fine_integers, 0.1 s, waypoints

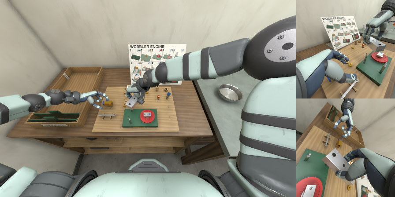R 451 76 166, -2 0 -100, 50 87 -1, 34, tips 13 16 104, 19 63 105, 5 63 105, -8 36 47. L 440 247 141, -25 -68 -69, -94 35 0, 44, tips 13 -11 104, 20 -67 105, 6 -68 105, -8 -33 56. Base. Head 0 53. Camera 129 2 596, 60 0 -80, 0 -100 0
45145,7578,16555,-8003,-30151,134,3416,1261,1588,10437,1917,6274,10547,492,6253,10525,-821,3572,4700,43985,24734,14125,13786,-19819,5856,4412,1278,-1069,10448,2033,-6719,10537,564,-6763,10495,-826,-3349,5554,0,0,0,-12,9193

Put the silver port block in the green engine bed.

42235,9620,16083,-3253,-31018,128,1934,1559,4445,9630,1795,4765,10213,510,4862,10097,-816,3482,4775,43975,24760,14152,13786,-19850,5879,4498,1199,-1018,10448,2029,-6690,10535,562,-6842,10583,-828,-3348,5564,-2,36,2,-72,9187
